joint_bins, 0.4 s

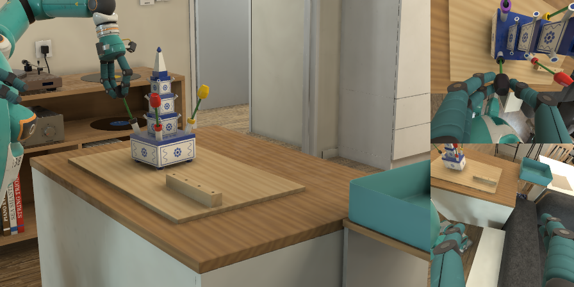R joints -31 48 118 135 -43 98 -113, 155 -406 334, 69 31 -66, 56 -79 22, 126, tips 0 -75 146, 12 74 147, -12 74 147. L joints 93 105 -55 128 -65 74 -9, 398 266 207, 14 -28 -95, 52 -79 31, 18, tips 0 19 145, 12 -19 146, -12 -15 146. Torso joints 419. Base. Camera 292 -1537 537, 19 95 -26, 98 -20 -2

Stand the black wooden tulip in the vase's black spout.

128 128 128 128 128 128 128 255 128 128 128 128 128 128 128 128 128 131 130 132 125 134 134 126 62 128 137 129 128 119 129 128 119 129 128 128 128 128
